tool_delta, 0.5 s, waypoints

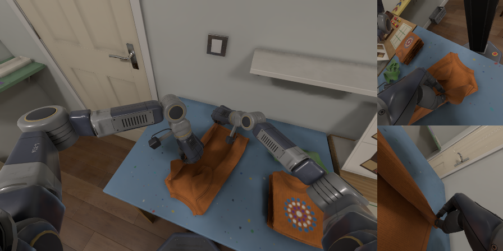R 143 610 535, 4 90 43, -81 -23 54, 0, tips 13 37 125, 17 51 126, 7 45 63, -10 43 56, -22 42 51. L -14 553 293, -22 96 16, -77 -28 57, 0, tips 12 -35 124, 18 -49 125, 6 -45 63, -10 -43 56, -22 -42 50. Base. Camera 1459, 0 77 64, 100 0 0

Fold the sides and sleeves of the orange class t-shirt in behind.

R501487502490500502500t504517494i502483493m500500501r500500500l500500500 L501452511478499500501t504485495i502515492m500500500r500500500l501501501
